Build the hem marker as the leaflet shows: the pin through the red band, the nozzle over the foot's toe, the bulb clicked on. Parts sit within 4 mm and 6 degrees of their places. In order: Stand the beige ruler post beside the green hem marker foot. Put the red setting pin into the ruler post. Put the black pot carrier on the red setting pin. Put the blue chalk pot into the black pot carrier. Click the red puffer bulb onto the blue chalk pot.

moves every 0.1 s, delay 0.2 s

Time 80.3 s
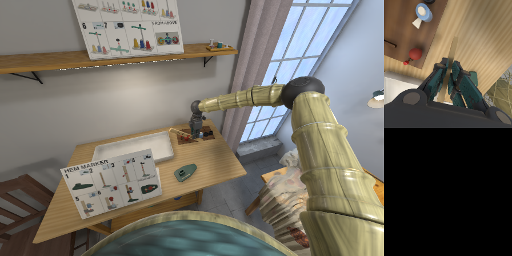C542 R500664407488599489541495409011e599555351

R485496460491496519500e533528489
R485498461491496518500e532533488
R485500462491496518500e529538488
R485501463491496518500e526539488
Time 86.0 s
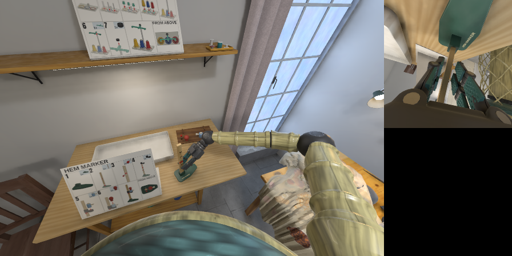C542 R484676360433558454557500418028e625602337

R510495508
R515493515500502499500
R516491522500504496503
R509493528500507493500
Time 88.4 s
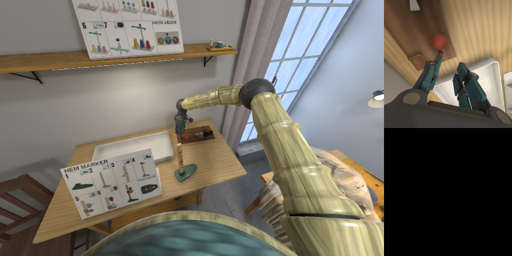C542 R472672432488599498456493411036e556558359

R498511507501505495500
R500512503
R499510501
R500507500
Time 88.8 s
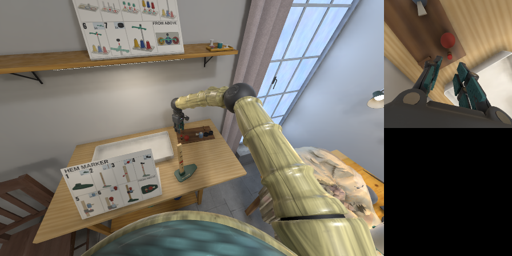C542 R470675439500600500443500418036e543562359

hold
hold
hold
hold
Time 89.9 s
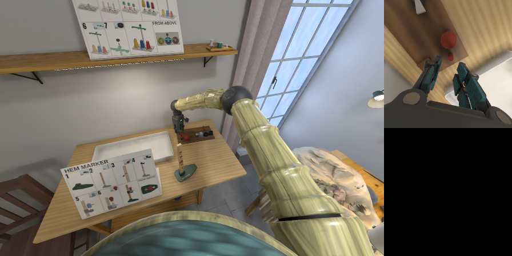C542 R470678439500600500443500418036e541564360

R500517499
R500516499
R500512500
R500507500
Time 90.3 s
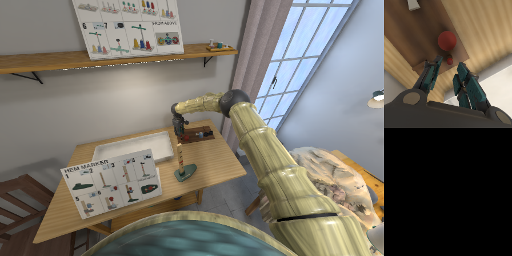C542 R470686438500600500443500418036e540570360

R500503500
hold
hold
R500500499500500500463
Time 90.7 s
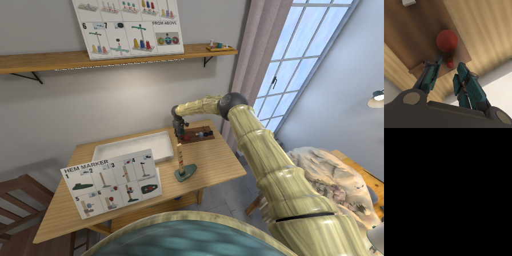C542 R470689438500600500443500418037e540571360

hold
hold
hold
hold
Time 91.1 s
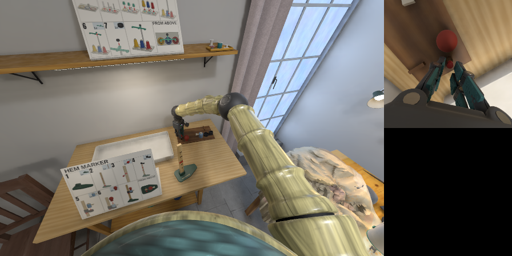C542 R470689438500600500443500418013e540571360

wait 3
R500496500
R500492500
R500486500
R500481499e507489500
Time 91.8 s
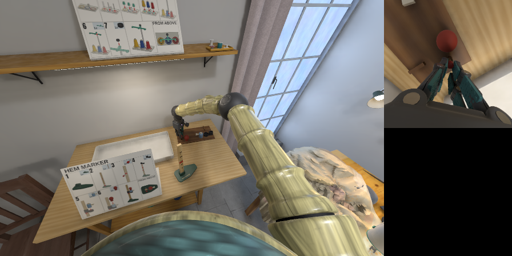C542 R470688438500600500443500418012e540570360

R502480495499503502500e513485500
R504483489499506504500e519481500
R507486481499511508500
R509490471498516511500
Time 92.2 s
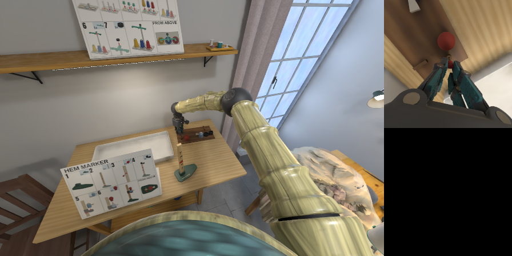C542 R471680437498600500441499420012e545562360

R510491465497518512500
R511491462496519513500
R511492462495519514500
R511494462494520514500e545484491
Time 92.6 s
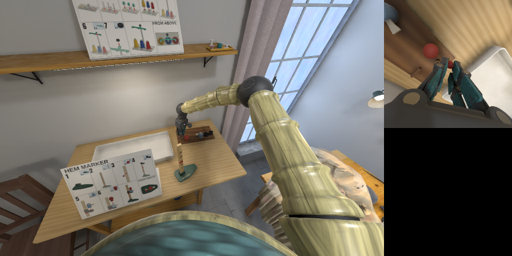C542 R474676426485599500426489433012e558553359

R512495463494520513500e544487490
R513497464494519513500
R514498466495519514500
R514500468495519514500
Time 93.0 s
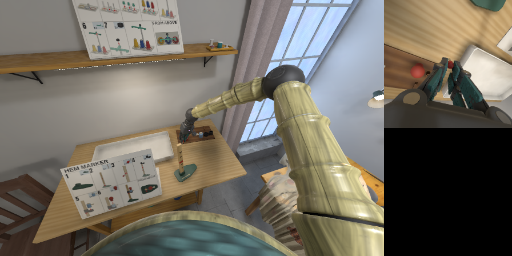C542 R479673410466594500414469459012e576544355

R515500471494518514500
R516501472494518514500
R516502474494518514500
R515501474494518514500
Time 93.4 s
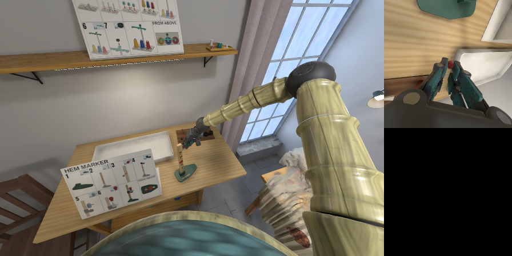C542 R486673396449586506415450487012e593541350

R514500474494518514500
R513500475494517514500
R511500474493517515500
R510499474493517515500
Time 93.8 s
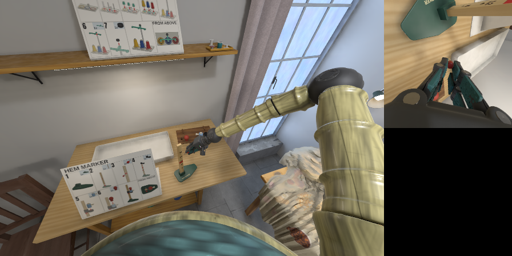C542 R493673385435574515427433515012e609544344

R509498474493517515500
R507498473493517516500e541538478
R506498474494517516500e540542476
R505498474494516516500
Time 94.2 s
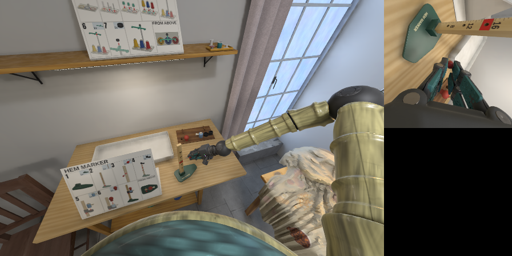C542 R498673373425559528454422542012e631560334

R504497474493516516500
R503498475493516516500
R502498477494516516500
R501499478494516516500
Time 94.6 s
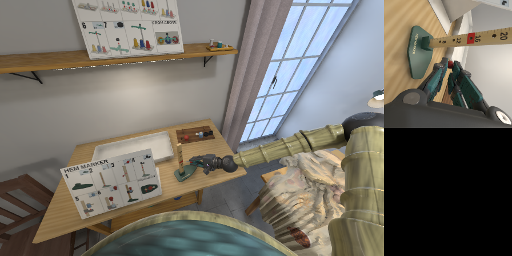C542 R501671361422545542485420558012e646579323

R499499479494515517500
R497499481495515518500
R494498483495515518500
R492498484495514518500
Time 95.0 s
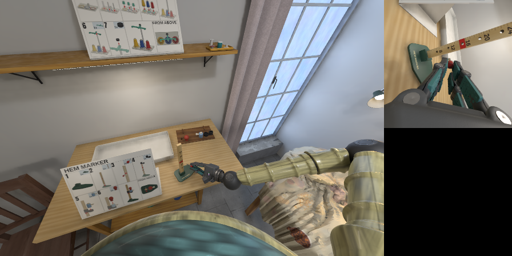C542 R501671352424531557519427566012e653601312

R490497485496513519500
R489496485497513520500
R488495485497512520500
R488494487498511520500
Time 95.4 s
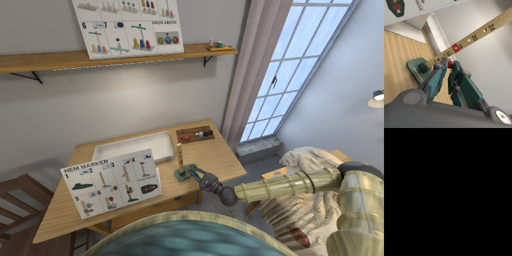C542 R499670346430519569548440564012e652616307

R488494491498509517500
R489495496499507513500
R490497501500504508500
R492499504500502504500
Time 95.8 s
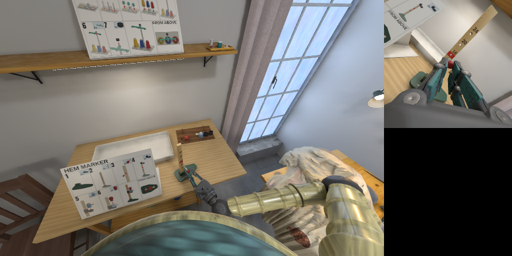C542 R495667341440504580572460556012e646634303

R495500504
R498501502
R499500501
hold
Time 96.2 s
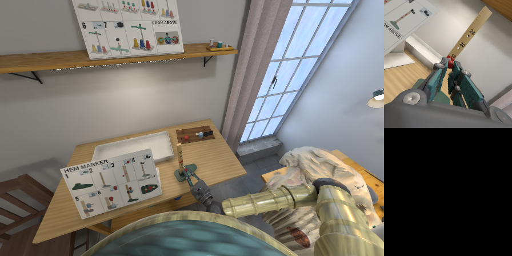C542 R492667342443500582577466553012e642639304

hold
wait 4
R500501501
R500501503
R500501504
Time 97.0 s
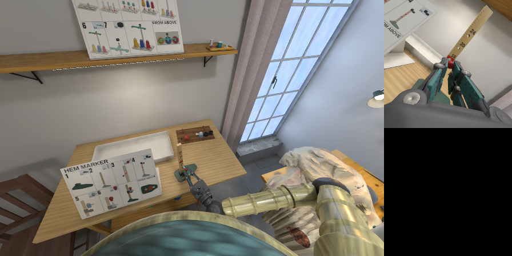C542 R491667343443500582577466553012e642639305

R499501504501501500500
R498501505
R497501506
R497500506
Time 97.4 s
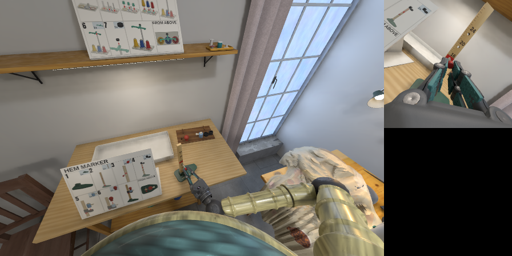C542 R491667345444499583578465552012e641639305

R497500505
R496500506
R496500506
R495500507
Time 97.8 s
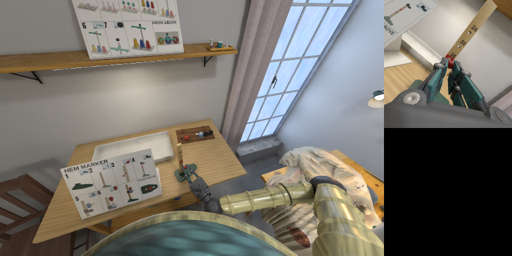C542 R490667347444499583578465552012e640639307

R494500508
R494500508
R495500508
R495500507
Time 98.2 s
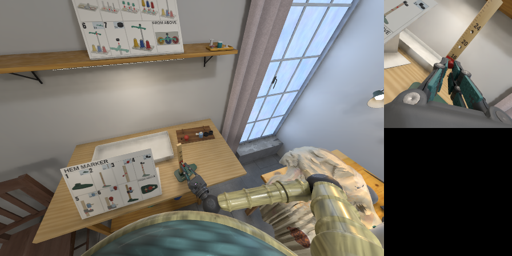C542 R488667350444499583578465552012e638639309

R495500506
R498500502
hold
R501500498
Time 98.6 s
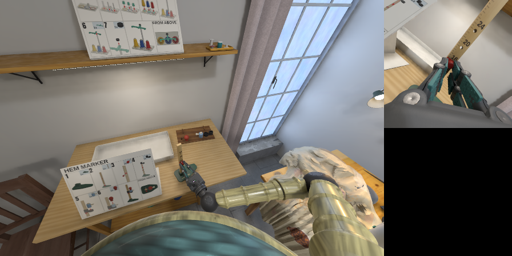C542 R486667353444499583578465552012e636639311

hold
hold
hold
hold
hold
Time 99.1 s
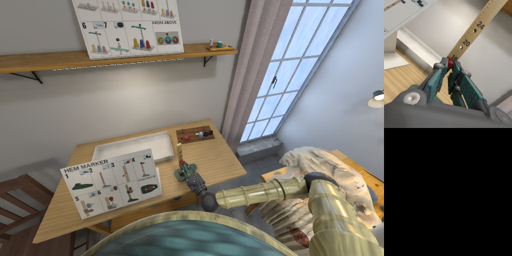C542 R486667353444499583578465552012e636639311

hold
R499500500500500500517
hold
R500500500
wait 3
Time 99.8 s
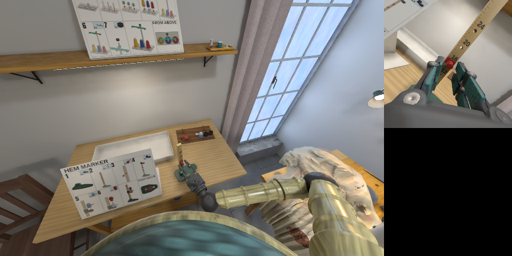C542 R486667353444499583578465552030e636639311

R503500495
R508500490500499500500
R515503489498498498503e518492486
R521507493496496495504
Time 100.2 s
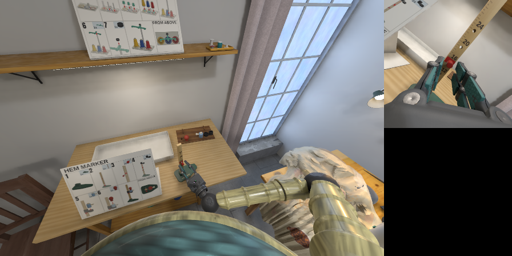C542 R487668351444499583578465553030e637639310

R525513507494492492500
R527516522492489490500
R526514535491489489500
R525511544491489489503
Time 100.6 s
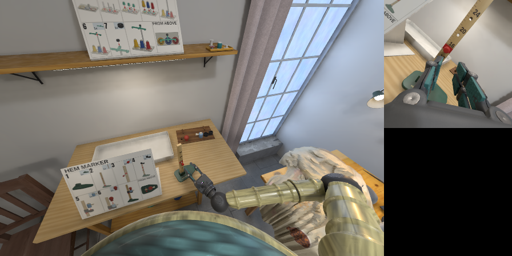C542 R497672352437510577570463561034e646631305

R523508548491488490500
R521504550492489491500
R520501552492490491500
R520501552492490491503
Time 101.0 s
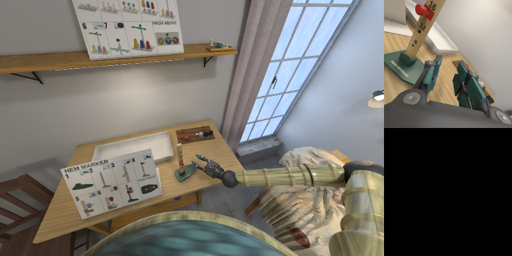C542 R507677371428528563552462577037e655610307

R520502551492490491500
R522502550492490490500
R523503550492490490500
R525503550491489489503
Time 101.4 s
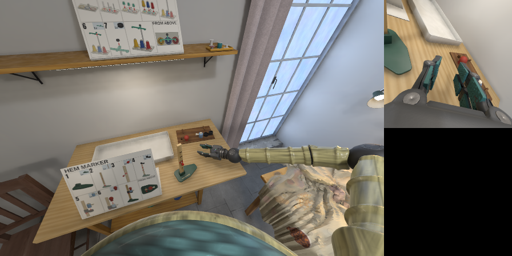C542 R516677393424544547535466587040e653595314

R525504548490489489500
R525501549491489489500
R524501548491490489500e469485528
R524498549491490489500
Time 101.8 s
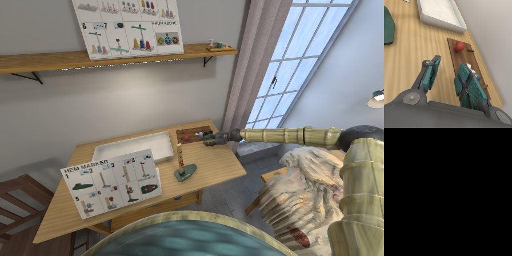C542 R528678418426562525512475596043e642581327

R524498549491490489500
R524498549491490489500
R524501545491490488500
R521502539491491489500
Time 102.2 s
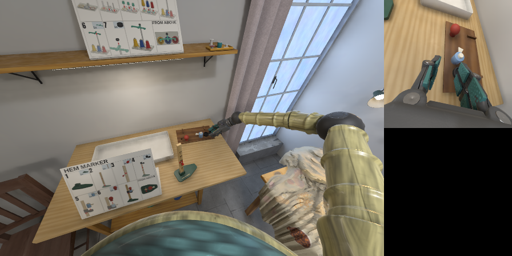C542 R539677439433574505494488599043e624578340

R512505527493493492500e456518521
R503510514496496495500e471518512
R498512505499498497500e485513505
R495510501e493508503
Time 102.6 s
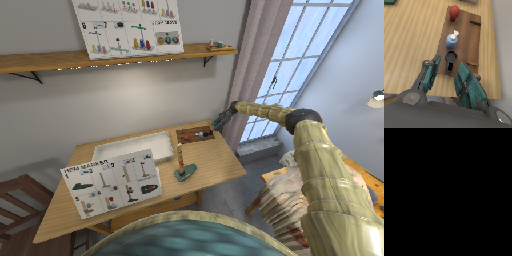C542 R545679452442581490482500598043e606584350

R496507499
R498503499
R499501499
hold
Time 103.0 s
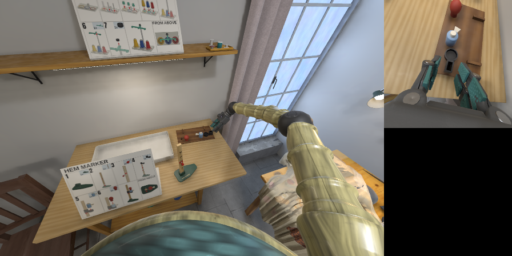C542 R543681452443582489481500598043e604586351

hold
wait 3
R496503500
R492506501
R488511502
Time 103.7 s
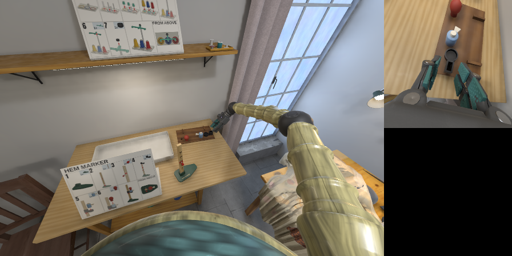C542 R543682452443582490482500598043e604586351

R486513502500499500500
R486515499
R489514498
R492510498
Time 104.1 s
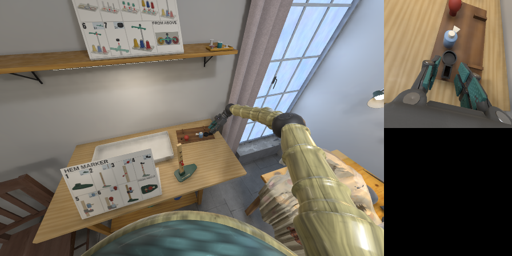C542 R537688452443582489480500598043e598591352

R494506499
R497503500
R499501500
hold
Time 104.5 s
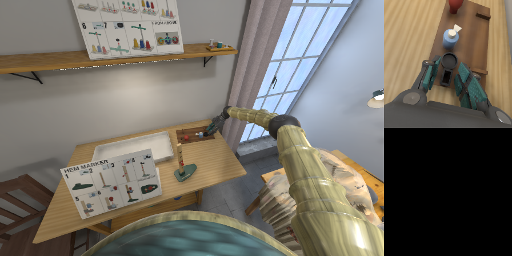C542 R535691452443582489481500598043e597592353

R500500499500500500460
R500500500500500500460
R500500500500500499460
R499499500500500500469
R499499499500500500500
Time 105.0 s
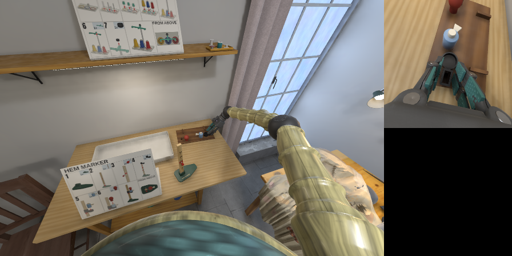C542 R535691452444582489481500598020e596593353

R500500500
hold
hold
hold
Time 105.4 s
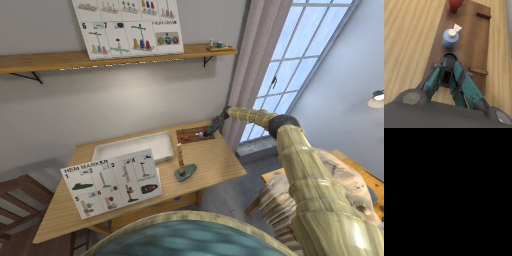C542 R535691452444582489481500598020e596592353

R500495499
R500488499
R500480499500499500500
R499474498500497500500
R498473494500493500500e505485500
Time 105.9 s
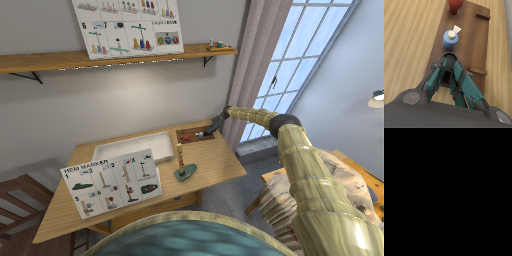C542 R535689452444582489481500598020e597591353

R499475492500491500500e505489500
R500483491499491500500
R500490493499493500500
R499496497500496500500
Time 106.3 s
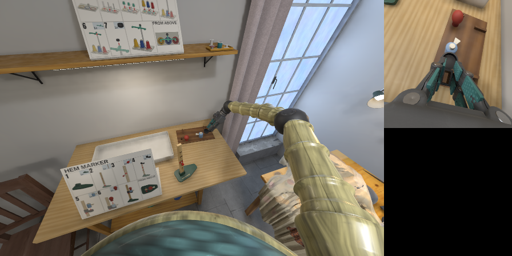C542 R534678450445582485472499596020e600584352

hold
R500499500
hold
hold
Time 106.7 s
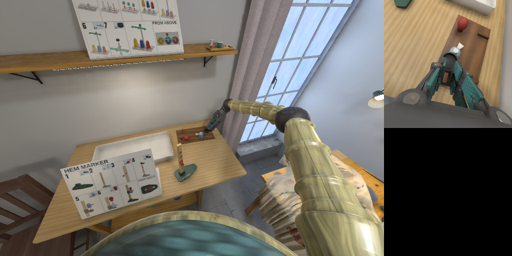C542 R534676448446582481466500594020e600583353

hold
R499496497500497500500
R499491493500493500500
R498484487500487500500
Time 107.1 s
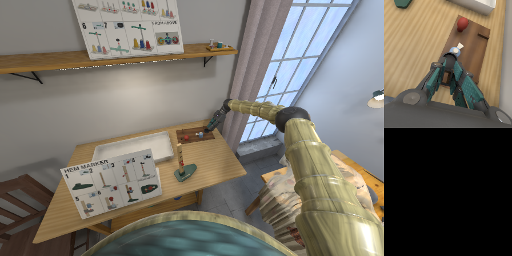C542 R534675448446582480465500594020e600582352

R497479482500482500500
R496477479499479500500
R494477478499478500500
R492479478499477500500e493488502
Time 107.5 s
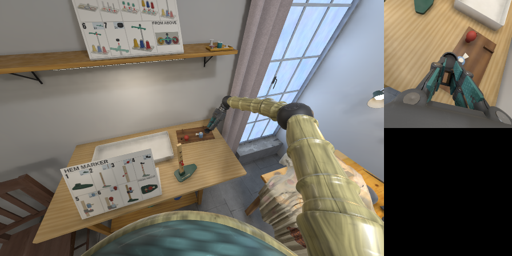C542 R534668442451582470446499584020e600578353

R491480478499477499500e492488502
R489484478499477499500e489488503
R487484478499477500500e488489504
R487486478499477500500
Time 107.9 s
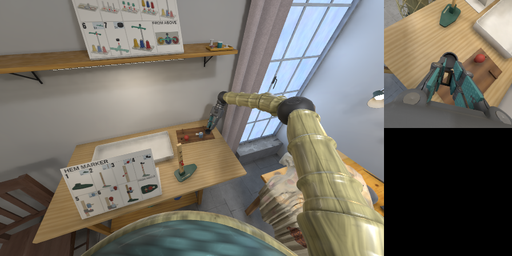C542 R531660432465582456421499562020e598572353

R487486479499477500500
R486486480499477500500
R485487480499478499500
R486488479499478499500e488488502
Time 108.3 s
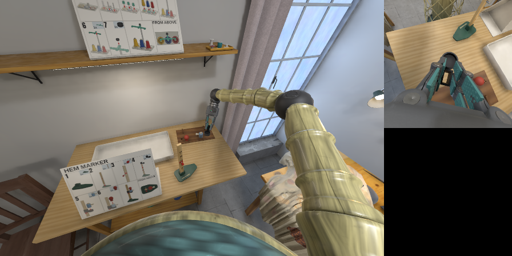C542 R525652421484582445404499527020e592564355

R487487480499477500500e490489501
R488487481499477500500e489488501
R488486482500478500500
R487485482500478500500
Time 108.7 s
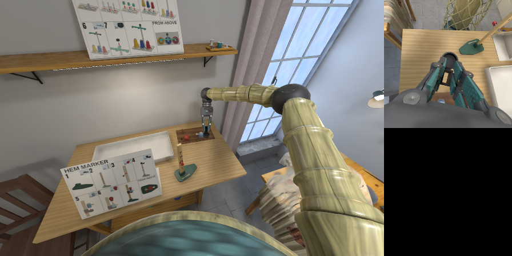C542 R520648414501582443400500498020e588560355

R488484482500478500500
R489484482500478500500e491483499
R489483483499478500500e491485499
R489483483499478500500e491484498
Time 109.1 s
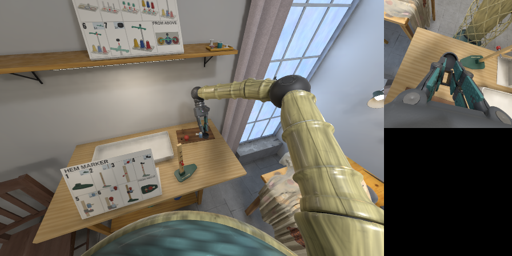C542 R515642406520582447406500465020e583553355

R489483483500478500500e493482497
R489483482500478500500e493482497
R489482483500478500500e485473496
R489484483499478500500e481466493
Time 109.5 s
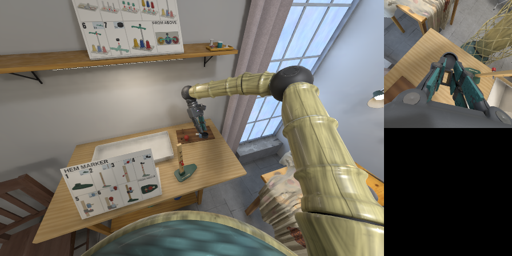C542 R510634397538582458426500432020e579543354

R487484483500478499500e484471493
R487485483500478499500
R487485484499478500500
R487485484499478500500e493483494
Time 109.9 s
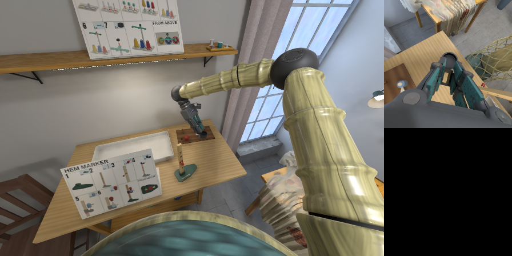C542 R506627389551582474453501412020e573531351

R487486483500478500500e495484494
R486486483500478500500e495484494
R486486484499478500500e496485494
R486486484499478500500e496486494
